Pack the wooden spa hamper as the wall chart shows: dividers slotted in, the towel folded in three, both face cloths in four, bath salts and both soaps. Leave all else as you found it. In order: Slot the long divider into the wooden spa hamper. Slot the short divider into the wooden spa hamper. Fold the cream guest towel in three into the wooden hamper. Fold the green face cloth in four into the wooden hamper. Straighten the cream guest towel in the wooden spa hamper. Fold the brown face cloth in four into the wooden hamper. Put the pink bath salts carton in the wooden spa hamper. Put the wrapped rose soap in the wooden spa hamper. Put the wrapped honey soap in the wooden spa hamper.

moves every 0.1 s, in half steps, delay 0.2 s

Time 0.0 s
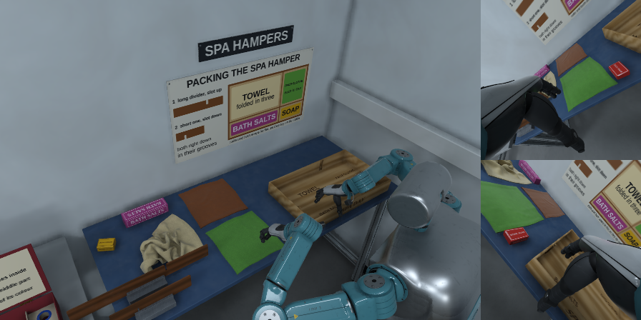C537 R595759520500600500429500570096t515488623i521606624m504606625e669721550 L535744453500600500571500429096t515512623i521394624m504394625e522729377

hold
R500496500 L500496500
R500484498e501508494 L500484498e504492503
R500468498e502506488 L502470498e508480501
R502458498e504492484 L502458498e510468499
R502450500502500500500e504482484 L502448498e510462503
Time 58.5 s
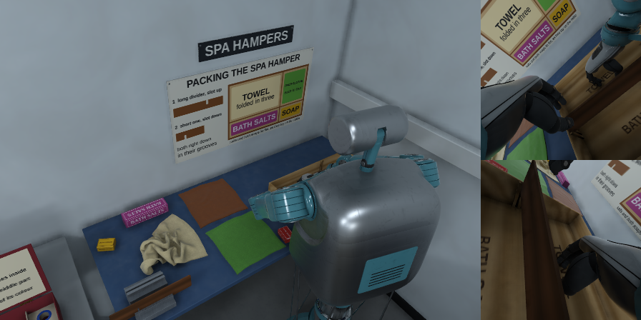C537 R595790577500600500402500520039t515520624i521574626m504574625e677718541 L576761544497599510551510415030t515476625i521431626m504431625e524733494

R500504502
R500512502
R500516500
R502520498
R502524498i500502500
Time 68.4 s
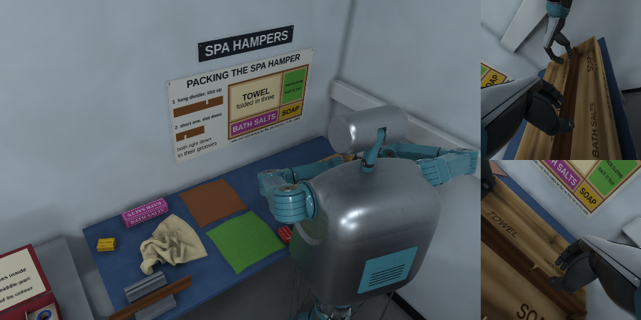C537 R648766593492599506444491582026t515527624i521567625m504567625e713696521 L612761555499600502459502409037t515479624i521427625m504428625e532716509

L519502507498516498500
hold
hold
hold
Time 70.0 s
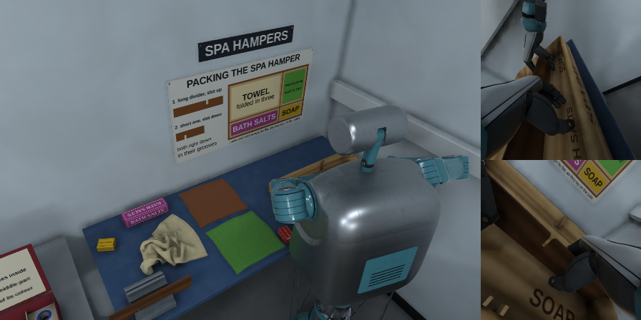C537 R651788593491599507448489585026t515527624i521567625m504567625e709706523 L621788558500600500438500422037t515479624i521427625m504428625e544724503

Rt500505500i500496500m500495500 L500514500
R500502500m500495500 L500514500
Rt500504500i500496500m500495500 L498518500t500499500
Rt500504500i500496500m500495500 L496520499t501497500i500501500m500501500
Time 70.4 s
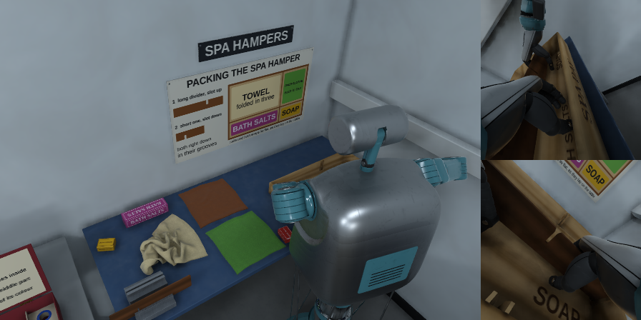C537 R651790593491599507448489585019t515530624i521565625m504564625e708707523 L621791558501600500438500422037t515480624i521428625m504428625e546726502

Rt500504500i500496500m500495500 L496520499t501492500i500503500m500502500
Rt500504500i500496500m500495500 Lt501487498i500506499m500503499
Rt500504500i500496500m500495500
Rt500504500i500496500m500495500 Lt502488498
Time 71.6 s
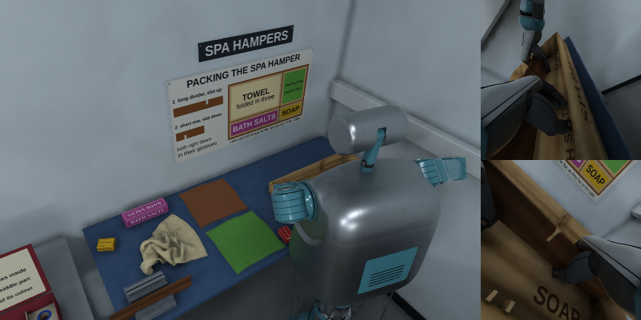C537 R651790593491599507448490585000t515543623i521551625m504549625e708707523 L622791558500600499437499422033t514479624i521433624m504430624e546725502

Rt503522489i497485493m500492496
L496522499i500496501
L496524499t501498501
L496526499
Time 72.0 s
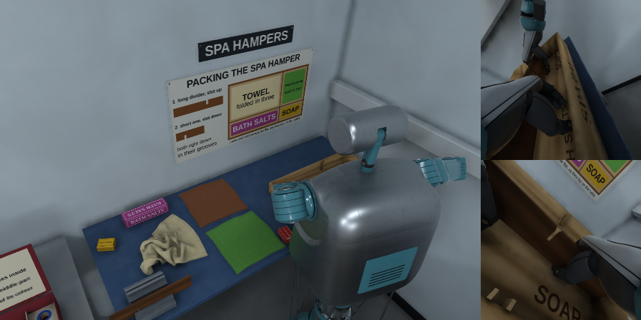C537 R651791593491599507448490585000t515545623i522551625m505548624e708707523 L622791558500600499437500422034t514480624i521433625m504430625e546725502

R501494504i499484492
R502490502 L494528499t502498500
R500486502
R500480502
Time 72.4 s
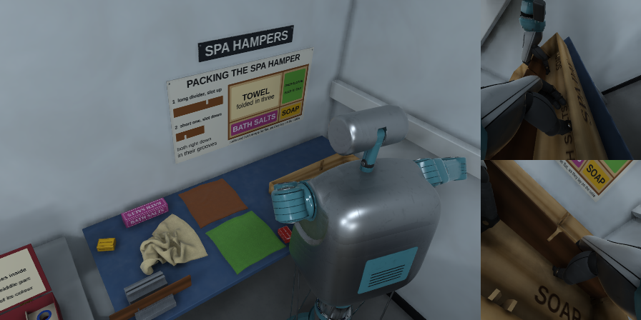C537 R651791593491599507448490585000t515545622i521551625m505548624e708707523 L622791558500600499437500422035t513480624i521432625m504430625e546725502

R500476502 L492528499
R497472504
R495472503 Lt502496500
R497476504 Lt502495500
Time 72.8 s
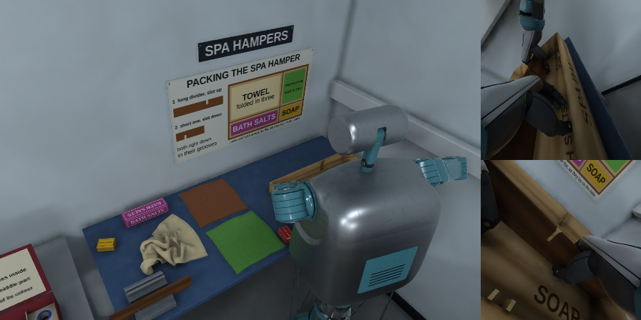C537 R652790593492599506448490585000t515545623i521551625m505548625e709706523 L622790558501600499437500422035t513482624i521433624m504431624e546725502

Lt502494500i500496501
Lt502493500
hold
hold
Lt502494500
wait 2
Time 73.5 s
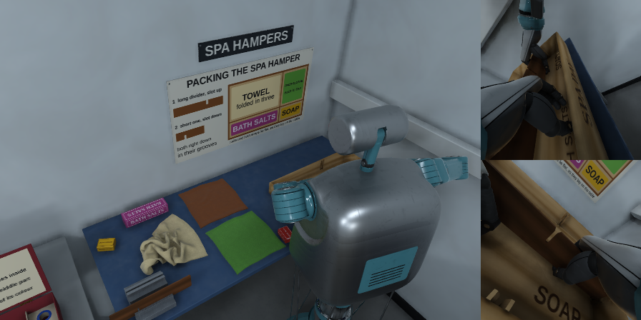C537 R651789593491599506448490585000t515545623i521551625m505548625e709706523 L622790558501600499437500422035t513482624i521433624m504431624e546725502

R498480502 L490536497t502495500
R498478500
L490538497
R496478499 Lt502494500
R494478501
R493478505 Lt502493500
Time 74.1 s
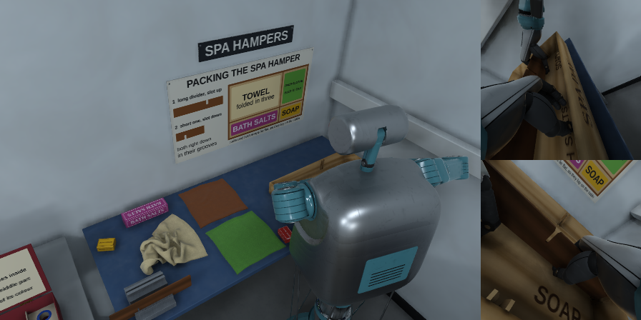C537 R651788593491599506448490585000t515545623i521551625m505548625e709706522 L623790558501600499437500422035t513483624i521434624m504431624e546725502

R493480505 Li500496501
hold
R498480498 L490540497
R501478494
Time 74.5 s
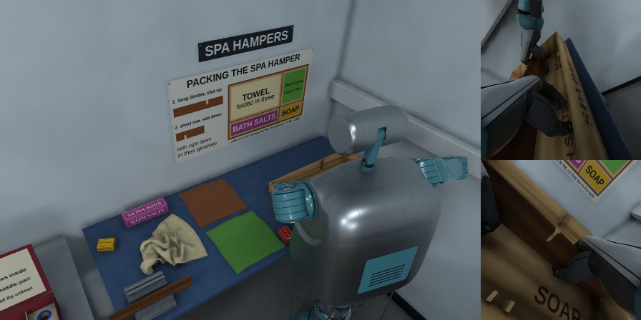C537 R651788593492599506448490585000t515545623i521551625m505548625e709706523 L622790558501600499437500422035t513483624i521434624m504431624e546725502

R501478494 Lt502492500
R496480497 Lm500497501
R493482503
R491482509
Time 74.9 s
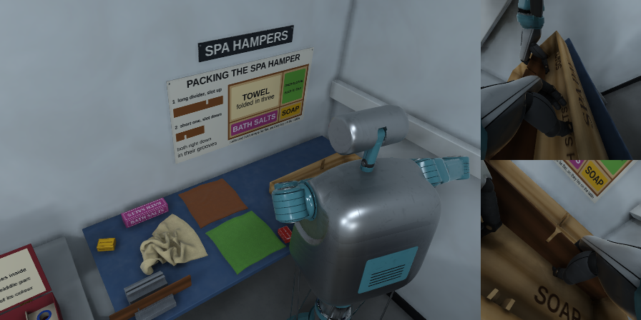C537 R652788592491599506448490585000t515545623i521551625m505549625e709705522 L623790558501600499437500422035t513483624i521434624m504432624e547725502

R491480507
hold
R498478498
R501478494
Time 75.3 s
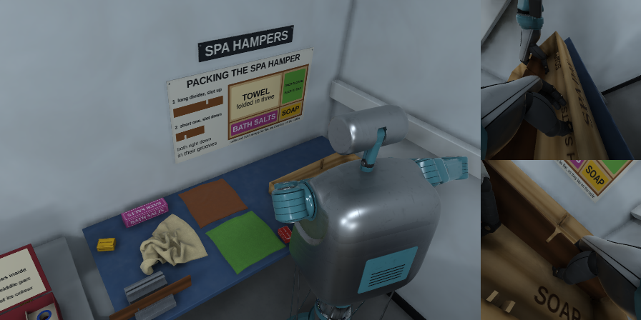C537 R651788593492599506448490585000t515545623i521551625m505549625e709706523 L622790558500600499437499422035t513483624i521434624m504431624e547725502

R501480494
hold
R493482503
R491480509
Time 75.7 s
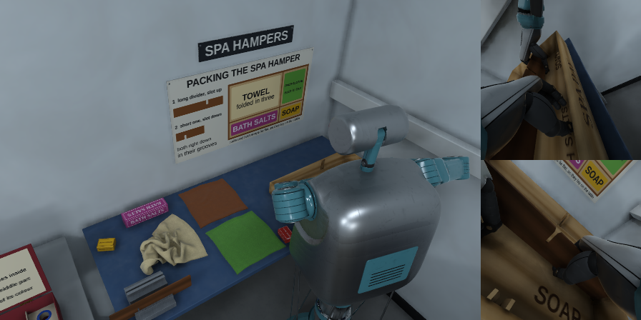C537 R652788592491599506448490585000t515545623i521551625m505549625e709706522 L623790558501600499437499422036t513483624i521434624m504431624e547725502

R491480507
hold
R498480498
R501480494
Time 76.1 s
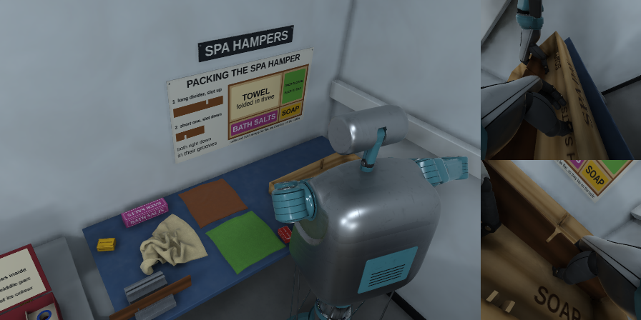C537 R651788593492599506448490585000t515545623i521551625m505549625e709706523 L622790558500600499437499422036t513483624i521434624m504431624e547725502

hold
R498480498
R496480501
R493480503
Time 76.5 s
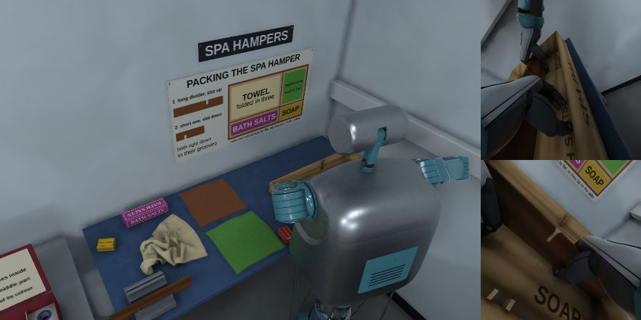C537 R652788592491599506448490585000t515545623i521551625m505549625e709706522 L623790558501600499437499422036t513483624i521434624m504431624e547725502

hold
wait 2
R496482501
R496486501 L488538496
R498490500
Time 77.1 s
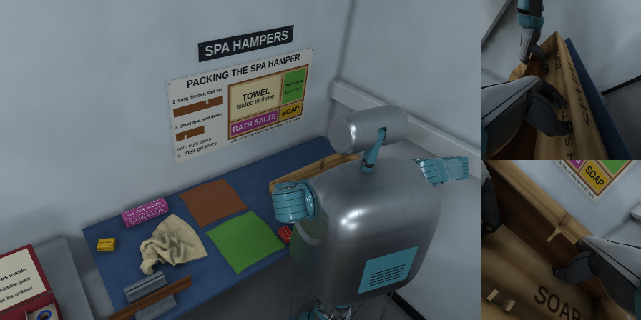C537 R651788592491599506448490585000t515545623i521551625m505549625e709706522 L623790558500600499437499422036t513483624i521434624m504431624e547725502

R498492500 L490534499
R498492500 L492532499
R500494500 L492528499t502494500
R500496498 L494524499i500496501
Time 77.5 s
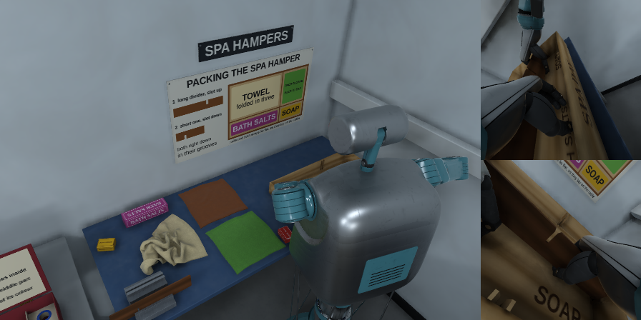C537 R651789593491599507448490585000t515545623i521551625m505548625e709707522 L622790558500600499437499422035t513482624i521433624m504430624e547725502

R500498498 L496522499
R500500498 L496518499t502495500m500498501
R500500498t502517492i499488494m500494496 L496514499i500497501
Rt501506498i499496499m500498499 L498512502
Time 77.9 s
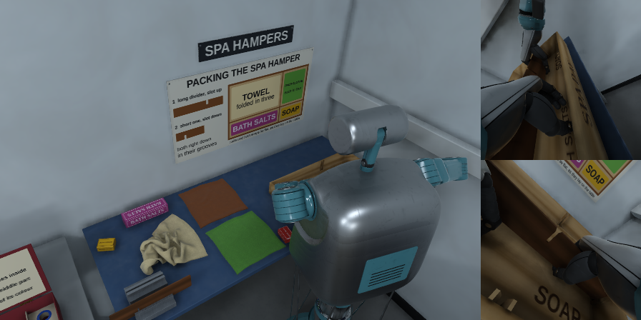C537 R651790593491599507448489585000t515545623i521551624m505548625e708707522 L622791558500600499437499422036t513482624i521432624m504430624e547725502

Rt500499500i500501500m500501500 L498510502t502496500i500497501
Rt500499500i499501500m500502500 L500508500
R502502498t500499500i500501500m500502500 L500506500
Rt501499500i500502500m500502500 L500504502
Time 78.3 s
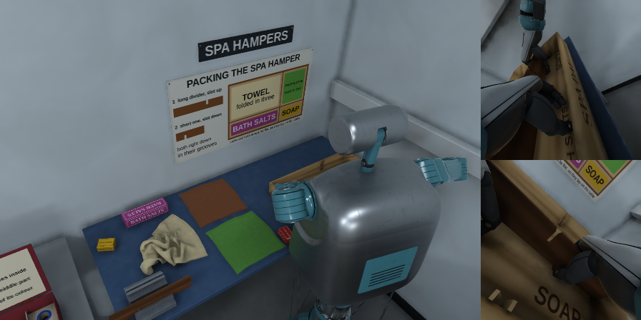C537 R651790593490599507448489584000t515543623i522553625m504550625e708707522 L622791558500600499438499422037t513482625i521431625m504429625e547725502

Rt501495500i500505500m500507500
Rt500486500i500511500m501515499
Rt500482500i500515500m500513499 L500504500
Rt500487500m500512500
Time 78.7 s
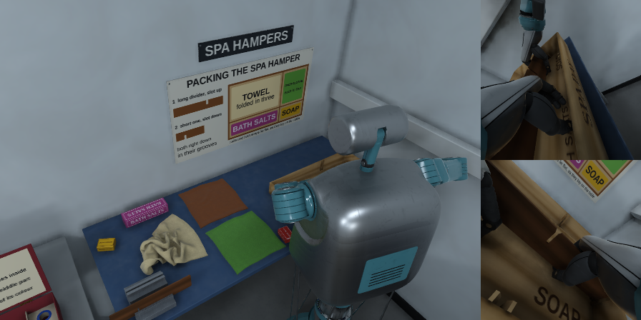C537 R651790593491599507448489584002t516539623i522556625m504555625e708707522 L623790558500600500438500422037t514481625i521430625m504428625e547725502

Rt500494501
Rt500498501
hold
R500500498t500494500i500505500m500505500 L500498500t501498500i500498500m500499500
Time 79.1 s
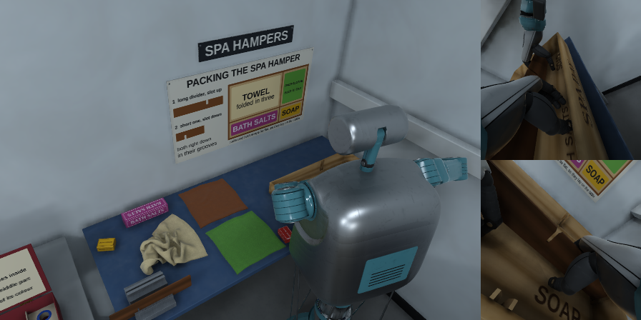C537 R651790593491599507448489585031t515524624i522570625m504570625e708707522 L623790558500600500438500422037t514480625i521429625m504428625e547725502

R500494500t500490500i500507500m500507500 L498490500t501500500i500496500m500497500
R500484500t500489500 L498470500t501504500i500495500m500495500
R498470502t500495500 L496446499i500495500
R498460500t500501500 L490430497500496500500
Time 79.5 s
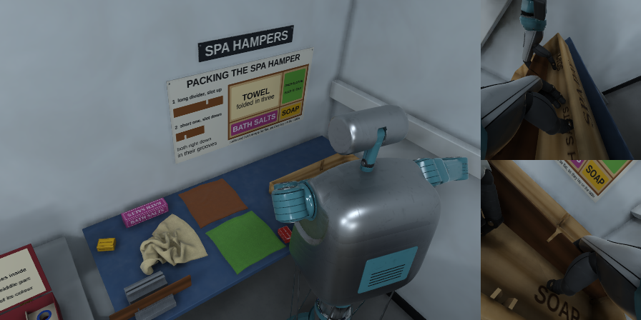C537 R651789593491599507448490585045t515516624i522576625m504576625e709706522 L622788558500600500438500422040t515480625i521426625m504425625e545725503

R500454500t500502500 L483420494500490500500m500499500e463476519
R498454500 L467418489502478500500
R496460499 L450422485504464499500
R496466499 L430432478506452499500e439482505
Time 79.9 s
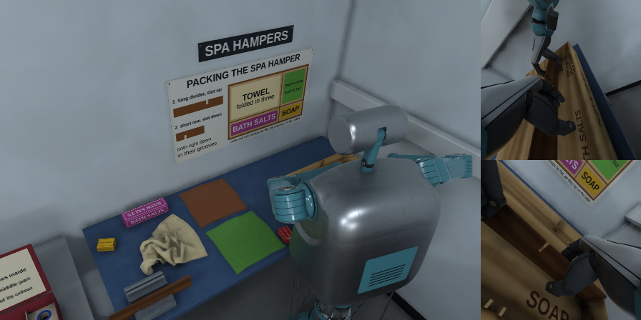C537 R651779593491599507448489585046t515516624i522577625m504577625e712701521 L618771557501600501444501417045t515483625i521423625m504423625e537721506

R496472499 L413448474508442499500e437486501
R496478499 L401466470508436499500e443504488
R494480499 L394484467508434501500e451520477
R496480497 L391496468508436501500e456524472
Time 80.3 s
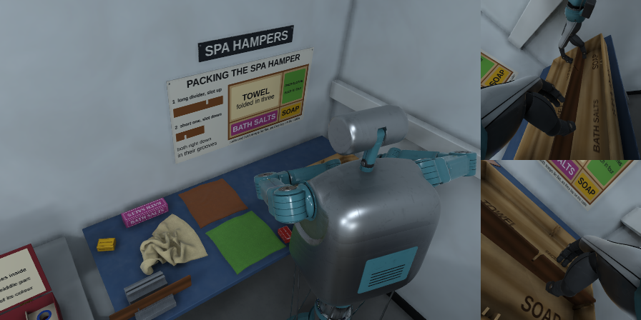C537 R650773592491599507448490585046t515516624i522577625m504577625e713699521 L601760552501600507481507402046t515483625i521422625m504423625e524720505

R496480497 L395506469508440501500e462526468
R494480497 L413518474506450503500e470526469
R492482497 L436534481504462503500e482524473
R485484492500496500500 L461548488502476502500e491522479
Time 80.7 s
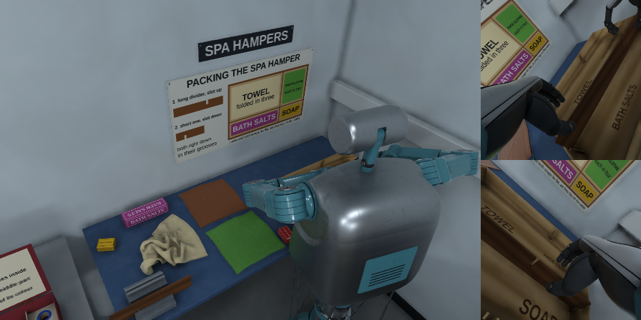C537 R649769592491599507448489585046t515516624i522577625m504577625e714697520 L579760546497599513523513404046t515483625i521422625m504423625e515725499

R472484484502492498500 L482558496e499526478
R457488474502488498500 L496560497e504530474
R441492463502482500500 L500556500
R429496458504480501500 L500544500
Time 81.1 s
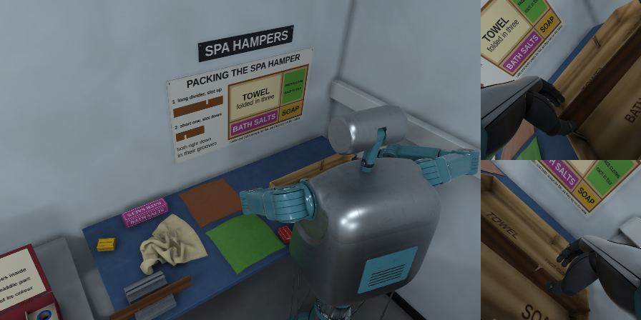C537 R643766589491599507443489582046t515516624i522577625m504577625e713697521 L574771545495599513533514407046t515483625i521422625m504423625e514731494

R424498455504478499500 L500530500
R427498457504478499500 L500516500
R437498461502480500500 L500506500
R452498469502486500500
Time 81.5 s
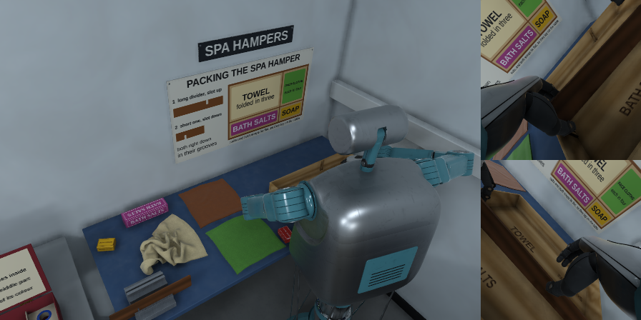C537 R628765580491599509431487571046t515516624i522577625m504577625e710701523 L574778545495599513533514407046t515483625i521422625m504423625e515733491

R467498479502490500500
R481500489
hold
hold
